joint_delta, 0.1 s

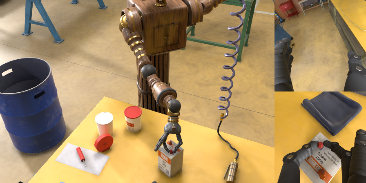R joints 53 -5 42 153 57 -63, 861 -257 192, 62 -31 -72, -34 -94 11, 13, tips 0 -17 145, 23 85 142, 0 14 146, -23 82 144. L joints 37 106 112 -116 89 -57, 456 633 713, 60 62 -50, 53 -78 -33, 126, tips 0 76 145, 23 -74 147, 0 -74 147, -23 -74 147. Torso joints 923. Camera 1875 -725 1493, -75 22 -63, 31 95 -4

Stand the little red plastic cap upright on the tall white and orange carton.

R500500499500500500509t500496500i500508494m500504500r500515490 L499502499501498501500
